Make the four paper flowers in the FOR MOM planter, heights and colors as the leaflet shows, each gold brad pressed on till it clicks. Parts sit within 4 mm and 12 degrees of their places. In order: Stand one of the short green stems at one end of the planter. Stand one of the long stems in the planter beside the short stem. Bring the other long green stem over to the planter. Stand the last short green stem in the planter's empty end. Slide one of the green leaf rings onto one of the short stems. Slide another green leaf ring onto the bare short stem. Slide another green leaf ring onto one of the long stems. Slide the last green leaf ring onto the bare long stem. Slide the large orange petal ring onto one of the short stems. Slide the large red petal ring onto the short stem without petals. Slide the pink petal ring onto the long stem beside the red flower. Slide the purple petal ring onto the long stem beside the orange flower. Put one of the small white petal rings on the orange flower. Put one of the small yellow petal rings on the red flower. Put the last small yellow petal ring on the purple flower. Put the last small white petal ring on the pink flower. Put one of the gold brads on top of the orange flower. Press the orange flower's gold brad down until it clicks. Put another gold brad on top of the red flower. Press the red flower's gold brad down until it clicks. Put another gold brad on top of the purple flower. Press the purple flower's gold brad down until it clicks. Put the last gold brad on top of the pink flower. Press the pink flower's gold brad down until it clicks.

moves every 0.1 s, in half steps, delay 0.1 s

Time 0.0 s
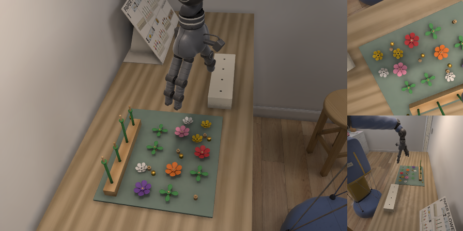C545 R507630417499600500440500420152t500408677i515590678m485590678e598528480

R502498499
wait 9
B500504503
B499514510
B498528520
B497540528
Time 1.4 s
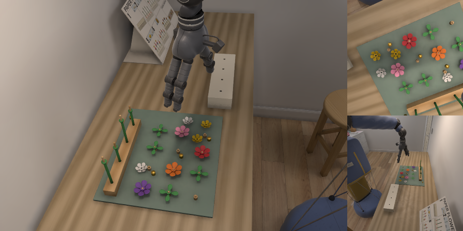C545 R505629413499600499441499420152t500408677i515590678m485590678e595528477

B495549535
B494555540
B494558542
B495557541
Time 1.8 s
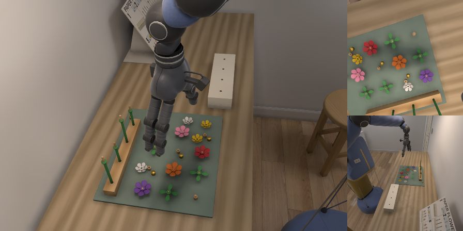C545 R493630375500600500449500414152t500408677i515590678m485590678e576528449

B495553538
B496545533
B497534525
B498521515
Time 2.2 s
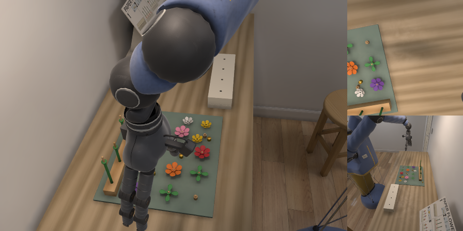C545 R484630333500600500460500409152t500408677i515590678m485590678e559528417

hold
hold
hold
hold
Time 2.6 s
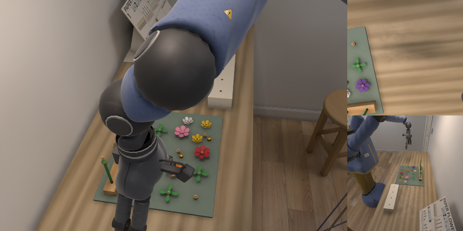C545 R483629325499600500462500407152t500408677i515590678m485590678e555528410

hold
hold
hold
hold
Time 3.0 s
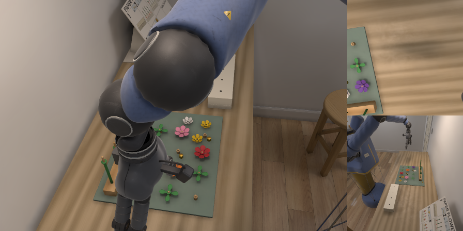C545 R483630324500600500462500407152t500408677i515590678m485590678e555528409

hold
hold
hold
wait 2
Re494500500
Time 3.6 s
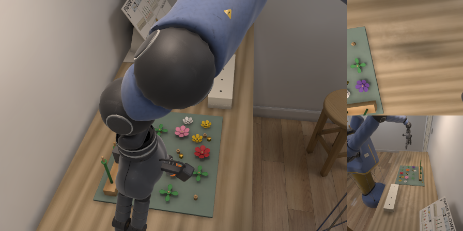C545 R483630325499600500462500407152t500408677i515590678m485590678e555528410

hold
R502500499e491496503
Re489494503
Re489494503
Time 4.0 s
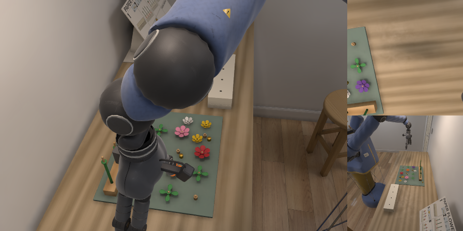C545 R483630325500600500462500408152t500408677i515590678m485590678e554527410

Re491496503
Re489492503
Re488490505
Re486492504
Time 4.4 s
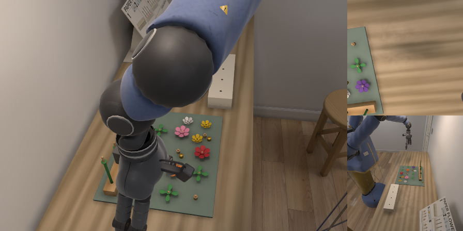C545 R483630325500600500462500407152t500408677i515590678m485590678e553525411

Re486492506
Re486488506
Re484488504
Re484488506
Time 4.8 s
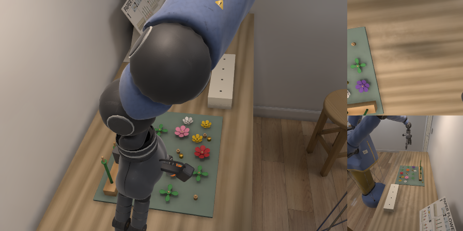C545 R483630325500600500462500408152t500408677i515590678m485590678e550522412

Re484486506
Re484486504
Re484486504
Re484486506
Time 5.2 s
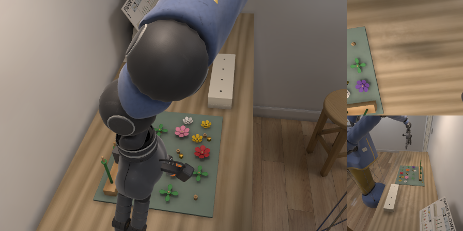C545 R483630325500600500462500408152t500408677i515590678m485590678e547518412

Re482486505
R502498499e482486503
Re484486504
Re484486504
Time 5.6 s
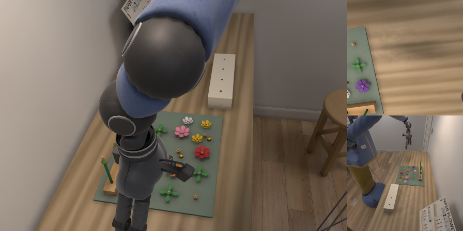C545 R483630325500600500462500407152t500408677i515590678m485590678e544514413

Re484486504
Re485486502
Re485488502
Re485488502
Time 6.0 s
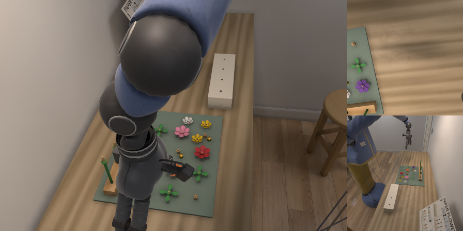C545 R483630325500600500462500408152t500408677i515590678m485590678e541510413

Re485486500
Re485486500
Re485488502
R502498499e485488500
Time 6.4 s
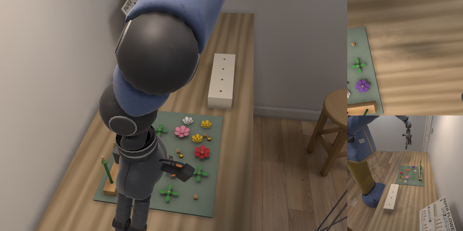C545 R483630325500600500462500408152t500408677i515590678m485590678e538507413

Re487486500
Re487486500
Re487488500
Re487488500
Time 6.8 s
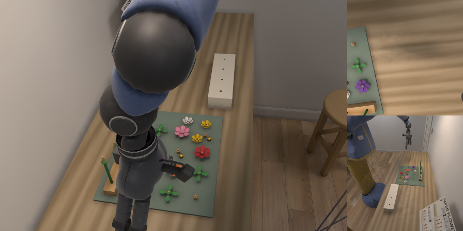C545 R483630325500600500462500408152t500408677i515590678m485590678e535503413

Re487488500
Re487488500
R504496499e488488498
Re488488498
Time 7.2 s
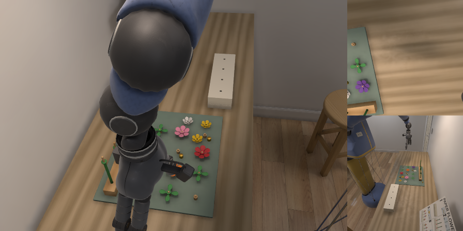C545 R483630325500600500462500408152t500408677i515590678m485590678e533500413

R502498499e488488498
Re489488497
Re489488497
Re489488497
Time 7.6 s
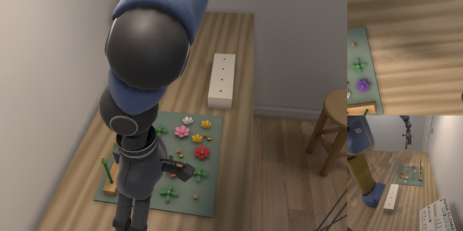C545 R483630325500600500462500408152t500408677i515590678m485590678e530496412

R502496499e490490499
Re492492500
Re494494498
Re494494498
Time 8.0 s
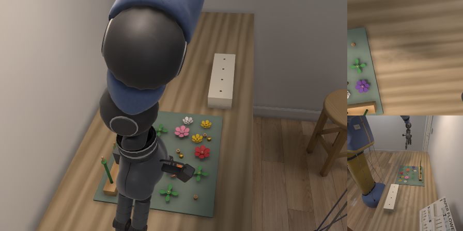C545 R483630325500600500462500408152t500408677i515590678m485590678e528493411

Re494494500
Re494496500
Re496498499
R502496499e496498499
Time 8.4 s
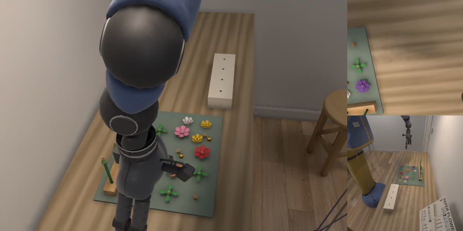C545 R483630325500600500462500408152t500408677i515590678m485590678e527491410

Re496500501
hold
Re498498499
hold
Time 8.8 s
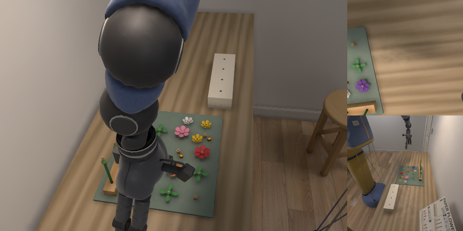C545 R483630325500600500462500408152t500408677i515590678m485590678e527490410

hold
hold
hold
R499500523500498500500t500504500i500496500m500496500
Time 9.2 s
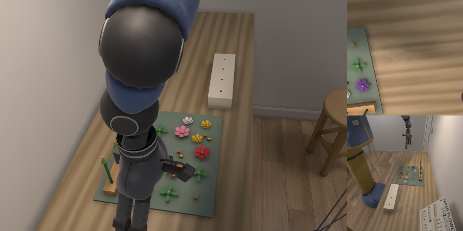C545 R483630325499600500462500408152t500408677i515590678m485590678e527490410

R493506550500496500500t500512500i500488500m500488500
R488510574500484500500
R484512589500472500500t500510499i500490499m500489499e507490554
R484510587500466500500t500508499i500489499m500489499e510484551
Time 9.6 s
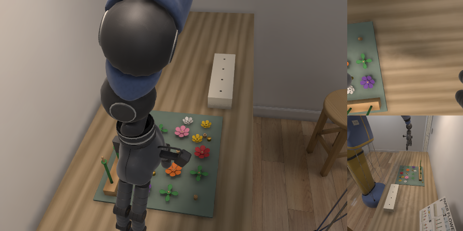C545 R481632334500600500468500405139t500418677i515580679m485580679e527489417

R487510579500466500500t500507500i500489500m500489500e510486545
R489510572500466500500t500506500i500488500m500488500e509490538
R487508565500464500500t500506500i500487500m500487500e506506548
R488510561500464500500t500507500i500488500m500488500e503522551
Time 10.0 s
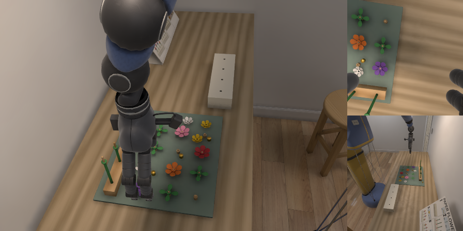C545 R478635353500600500494500400117t500427677i515567678m485567678e529486427

R488512561500466500500t500508500i500488500m500488500
R487510559500466500500t500509500i500488500m500488500
R488508555502464501500t500509500i500488496m500488495
R488510553502464501500t500509500i500488490m500488490e504516535
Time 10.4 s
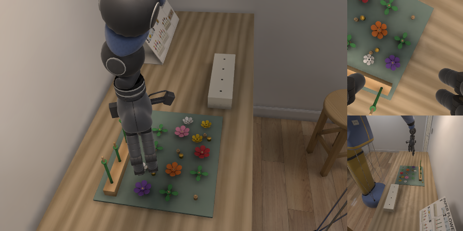C545 R474637367500600499522499402093t500436677i515552678m485552678e531487437

R486510552500466500500t500510500i500487483m500487483e504524543
R486512554500466500500t500510500i500488486m500488487e504522537
R486510552500464500500t500511493i500489492m500489492e503528539
R487512550500464500500t500512488i500497498m500497498e504532541
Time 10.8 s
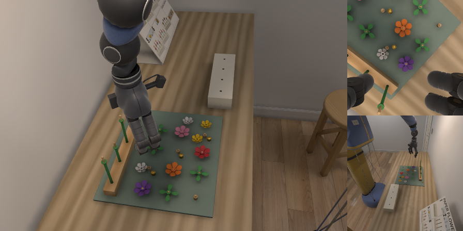C545 R471640380500600499548499412064t500448677i515535662m485534662e532489445

R487512550501466502500t500512484i500495499m500495499e506532542
R484512552501466502500t500512488e506532537
R484514552500464500500t500510493e506536537
R484514554500464500500t500507498i500498500e505530531
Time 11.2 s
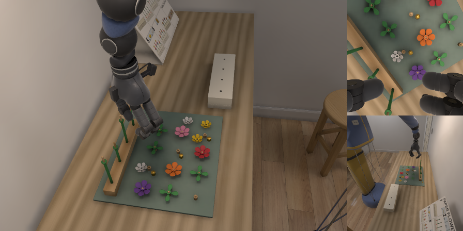C545 R467643392500600499570500429041t500464661i515528660m485528660e534495455

R483516556502466501500t500496504i500498500m500498500e506530529
R481516557502466501500t500500502i500494498m500494498e506532529
R480518561500464500500t500503499i500500501m500500501e507540533
R478520566500464500500m500501500e509538534
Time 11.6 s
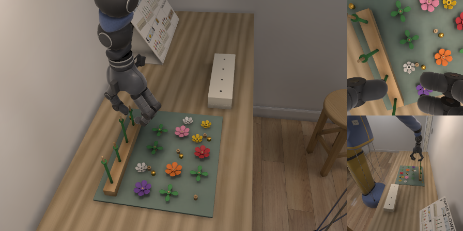C545 R463648405500600500587500450036t500467661i515525659m485525660e536501462

R474524572499466502500i500503501m500503501e507546531
R470524579501468502500e508546530
R470526579501474502500e505552525
R475522568502486501500e506552523
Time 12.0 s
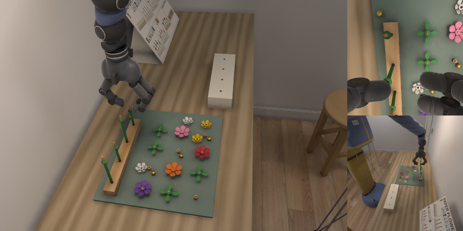C545 R457653422500600499597499476032t500472659i515526660m485526660e538510470

R483516549
R489508528
R496502513501500502500
R499500504
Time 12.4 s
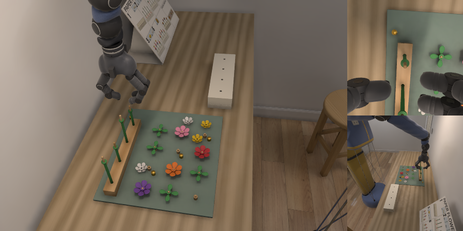C545 R453657434501600500598499482032t500472659i515527660m485526660e539516474

hold
R501496498500500500500
hold
R503504497t500504500i500496500m500496500
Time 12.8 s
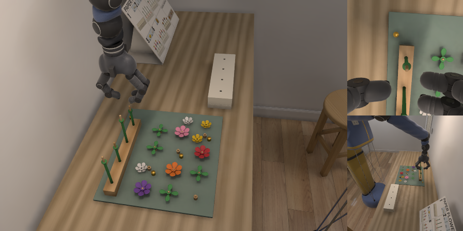C545 R452658435500600500598500482032t500472659i515527660m485526660e539517474

R504534495t500505500i500495500m500495500
R506568495501498502500t500505500i500495500m500495500
R506584495t500503500i500495500m500495500
R503582497t500502500i500495500m500495500e496576493
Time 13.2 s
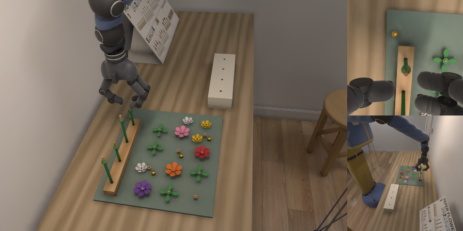C545 R453666435500600500598500483023t500477658i515522660m485522660e538522473

R501562496499500502500t500502500i500495500m500495500e501572496
R502536499t500503500i500495500m500495500e504554501
R501514498t500504500i500495500m500495500e498524493
R506512495t500504500i500495500m500495500e500518494
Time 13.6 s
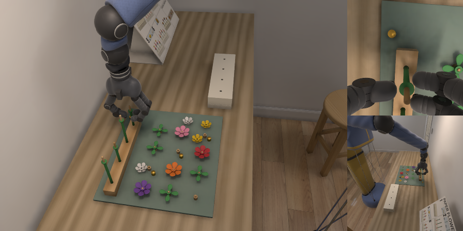C545 R452680435499600499599501483015t500479659i515517660m485517660e538535473

Rt500504500i500495500m500495500
Rt500504500i500495500m500495500
R501498498t500504500i500495500m500495500
Rt500505500i500495500m500496500
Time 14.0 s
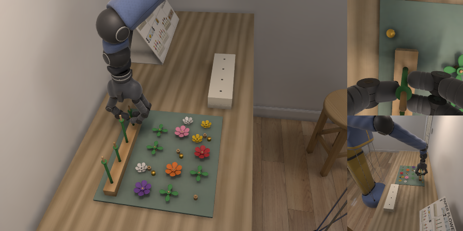C545 R453681434499600500599501483006t500483659i515512660m485511660e538536473

Rt500502500i500499500
Rt500501498i500499498m500500499
Rt500502498i500497498m500499499
hold
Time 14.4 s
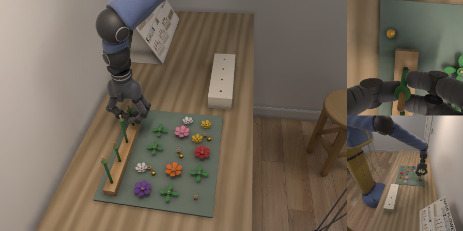C545 R453681435499600500599501483000t500486659i515510661m485507660e538536473

R501492498t500503499i500496499m500498500
R501486498
R502480499
R502478499
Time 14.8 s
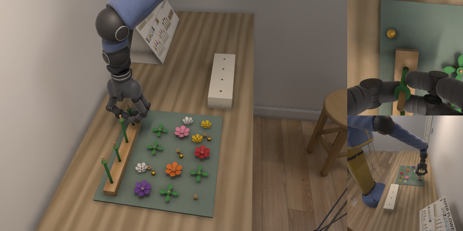C545 R453681435499600500599501483000t500487659i515509660m485506659e538536473

R501484498i500496498
hold
hold
hold
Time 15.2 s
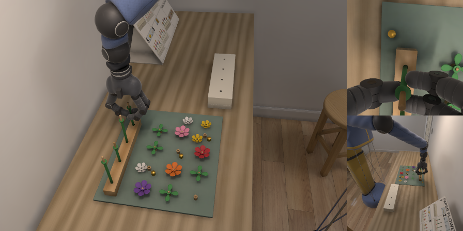C545 R453678435499600500599501483000t500487659i515509661m485505659e539534474

hold
R503494497
R504494495
hold
R501496496
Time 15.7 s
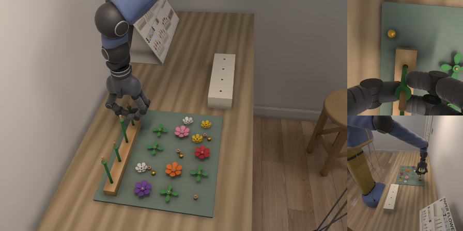C545 R453678435499600500599501483000t500487659i515509661m485505659e539534474

Ri500495498
hold
R501488496
R502470499
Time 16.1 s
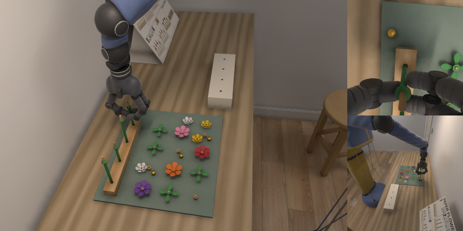C545 R453677434499600500599501483000t500487659i515509661m485505659e539534474

R509466505
R521476513
R539484529
R561486548
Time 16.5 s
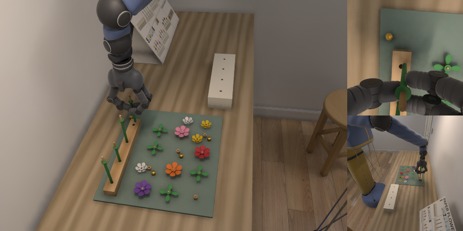C545 R456672437499600500599501483000t500487659i515509661m485505659e541530478

R574486558e548480571
R580484562
R580482562
R580486562501498498500
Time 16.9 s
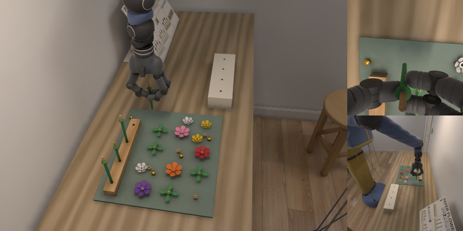C545 R472669450498600500598502483000t500487659i515509661m485505659e552524494

R580486562e559480562
R577486563
R577488565
R578490565
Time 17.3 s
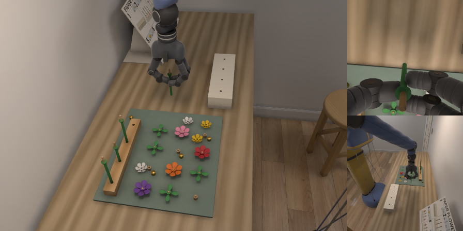C545 R490666465498600500599502484000t500487659i515509661m485505659e566519509

R578490567e583512565
R576492567e584518561
R576494567e584526554
R572490567502500499500e590526554
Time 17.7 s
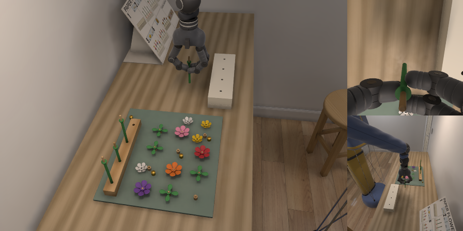C545 R507665481498600500599502484000t500487659i515509661m485505659e585520524

R573496570i500495497e588522547
R573496570e582504539
R572498572
R570498571501500498500
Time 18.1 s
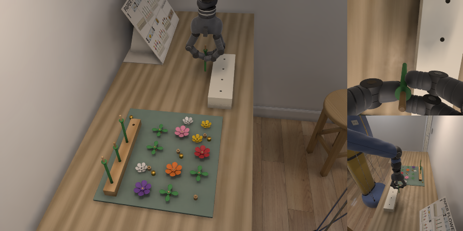C545 R523664497499600501599501484000t500487659i515509661m485505659e605523535

R569498571e589526531
R567498570e593528530
R561500562e575512521
R544498547
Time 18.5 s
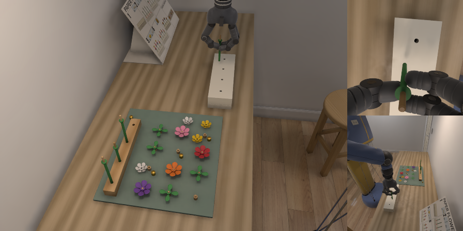C545 R538665513499600501599501484000t500487659i515509661m485505659e626526542

R529498528
R516496515
R509498505
hold
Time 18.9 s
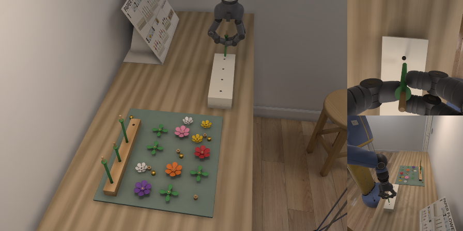C545 R544665520500600501599501484000t500487659i515509661m485505659e634526544

hold
R501496498
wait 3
R500500500
R499502504
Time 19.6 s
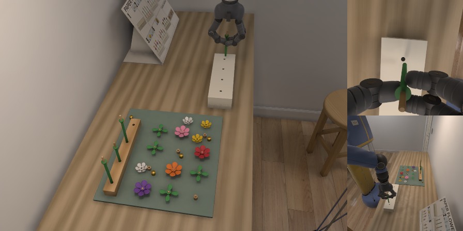C545 R544665520500600501599500484000t500487659i515509661m485505659e635526544

R498504506498500499500
R499506502
R500508500
R500506500t500502499i500494496
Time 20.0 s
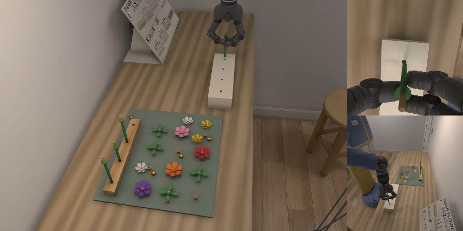C545 R543667521500600500599500484000t500487659i515509661m485505659e634526544

R501504498499502502500
R501504498
R501506498
R501508496
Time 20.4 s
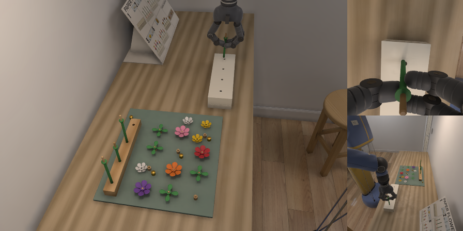C545 R543669522499600499599500483000t500486659i515508660m485505659e634527544

R501508496
R501506496
R501496496
hold
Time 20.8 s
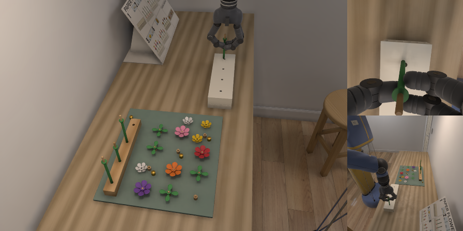C545 R543671522499600500599501483000t500487659i515507659m485505659e634529544

R501494498t500503499i500498499
hold
hold
hold
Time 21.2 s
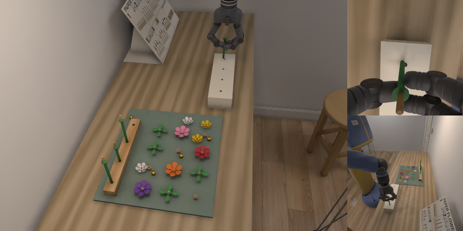C545 R543671522499600499599501483000t500487659i515507659m485505659e634528544

R501486496t500502499i500497499
R500478494t500501499i500498500
R500482487
R499490483
